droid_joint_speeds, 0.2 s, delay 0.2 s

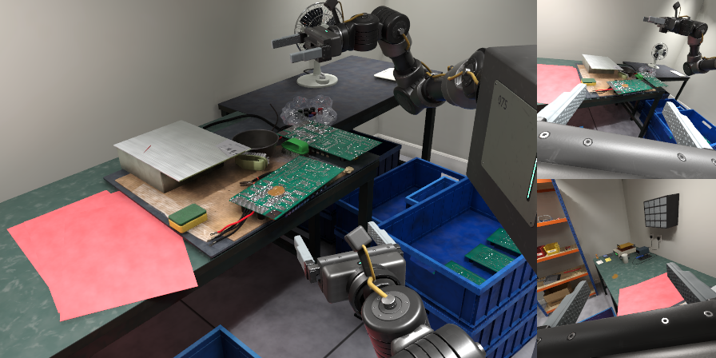R joints 13 63 41 132 -65 -8 -84, 493 -436 479, 93 35 -7, 36 -93 6, 110. L joints 24 35 -6 135 -60 6 -107, 428 102 321, 24 -97 -7, -97 -24 1, 110. Torso joints 721. Camera 497 721 772, 4 -87 -48, -100 -2 -6

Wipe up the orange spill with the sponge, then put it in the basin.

[-0.05, -0.07, 0.03, 0.02, 0.00, -0.02, -0.06, 0.00, -0.07, -0.01, -0.01, -0.03, 0.02, 0.01, -0.10, 0.00, -0.090]
